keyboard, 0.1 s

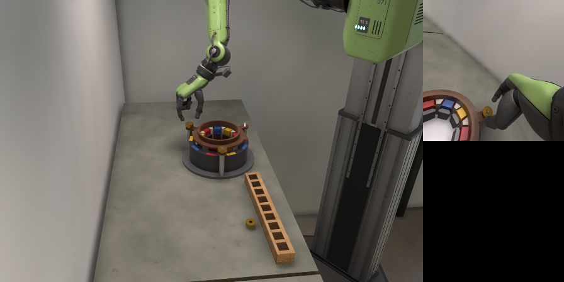R -61 589 1172, 1 100 -5, -94 -1 -34, 21, tips 15 21 125, 15 72 126, 6 43 74, -10 40 66. Base. Camera 725, 1 50 86, 100 -2 0

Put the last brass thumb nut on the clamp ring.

> a1 f1
